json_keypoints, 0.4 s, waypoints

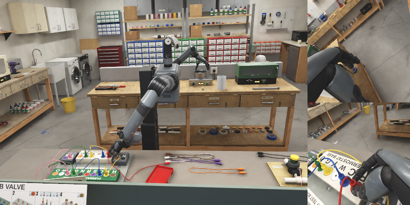R -295 -479 68, -66 -36 -66, -32 93 -18, 1, tips 15 35 123, 25 60 125, 6 45 63, -14 43 57. L 333 635 359, 0 0 -100, -100 0 0, 96, tips 17 13 122, 29 -106 123, 6 -107 125, -18 -107 121. Base. Camera 193 -1758 868, -14 93 -33, 99 13 -5
{"right": {"points": [-216.1, -435.7, 146.8, -292.1, -488.2, 69.5, -298.8, -469.2, 65.8], "thumb": [14.6, 35.2, 123.4], "index": [24.6, 59.6, 125.4], "middle": [5.6, 44.8, 63.2], "ring": [-13.5, 42.6, 56.7]}, "left": {"points": [332.5, 635.3, 479.1, 274.5, 635.3, 359.1, 390.5, 635.3, 359.1], "thumb": [16.8, 12.6, 122.0], "index": [29.1, -106.0, 123.5], "middle": [5.6, -106.9, 124.6], "ring": [-18.0, -107.0, 121.0]}, "base": [0.0, 0.0, 0.000]}

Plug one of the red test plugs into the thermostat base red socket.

{"right": {"points": [-216.6, -436.0, 146.3, -291.2, -492.5, 69.8, -300.7, -465.2, 64.6], "thumb": [15.9, 27.9, 123.5], "index": [24.7, 64.8, 125.4], "middle": [5.6, 43.8, 68.7], "ring": [-13.5, 41.6, 60.7]}, "left": {"points": [332.3, 635.4, 479.1, 274.3, 635.4, 359.1, 390.3, 635.4, 359.1]}}
